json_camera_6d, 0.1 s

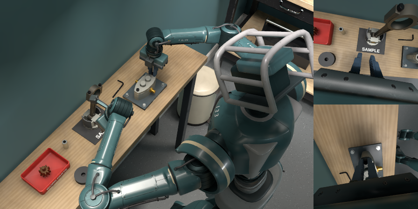R -17 -138 1629, -4 58 81, 85 45 -27, 12. L -195 66 1391, -39 26 88, 65 -60 46, 22. Base. Camera 1320, 4 -58 -81
{"right": {"position": [-0.017, -0.138, 1.629], "rotation": [0.522, -0.682, 0.512, 0.852, 0.448, -0.271], "gripper": 0.012}, "left": {"position": [-0.195, 0.066, 1.391], "rotation": [-0.654, -0.754, -0.068, 0.648, -0.604, 0.464], "gripper": 0.022}, "base": [0.000, 0.000, 0.000]}

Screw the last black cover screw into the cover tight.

{"right": {"position": [-0.016, -0.139, 1.629], "rotation": [0.861, -0.390, 0.327, 0.507, 0.712, -0.485], "gripper": 0.000}, "left": {"position": [-0.195, 0.066, 1.391], "rotation": [-0.654, -0.754, -0.068, 0.648, -0.604, 0.465], "gripper": 0.022}, "base": [0.000, 0.000, 0.000]}
